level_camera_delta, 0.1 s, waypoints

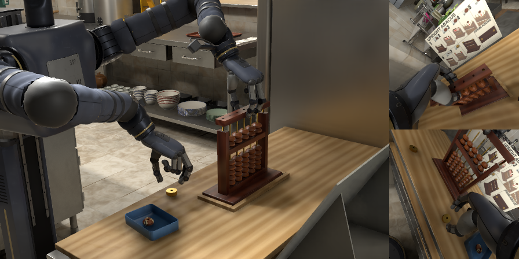R -77 548 1162, 0 100 0, 100 0 -9, 40, tips 15 20 124, 24 74 125, 7 75 126, -10 40 66, -22 40 59. L 115 384 1199, 1 100 -1, -78 2 63, 23, tips 15 -27 124, 24 -64 125, 6 -65 125, -10 -43 56, -22 -42 51. Base. Camera 614, -1 34 94, 100 3 0

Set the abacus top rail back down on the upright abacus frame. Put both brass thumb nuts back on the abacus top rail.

R500499500500500500499t500500500i500500500m500500500r500500499l501500498 L500507500500500500486t502485496i499509497m500507497r501501500l500500500 B500500500
